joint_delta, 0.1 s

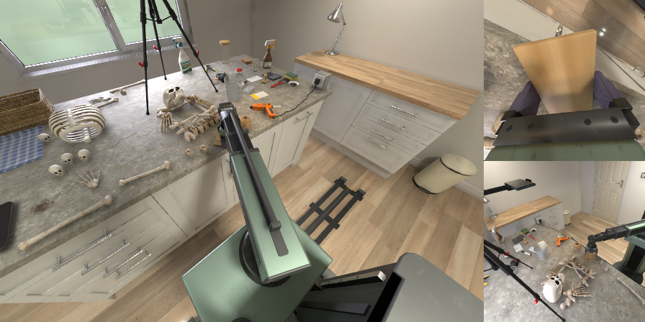R joints 24 84 84 0 -90 -61, 568 -232 926, 0 0 -100, -60 80 0, 89. Torso joints 639. Base. Camera 15 121 1516, 51 -41 -76, -63 -78 0

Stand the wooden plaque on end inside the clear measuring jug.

R504497497500500589494
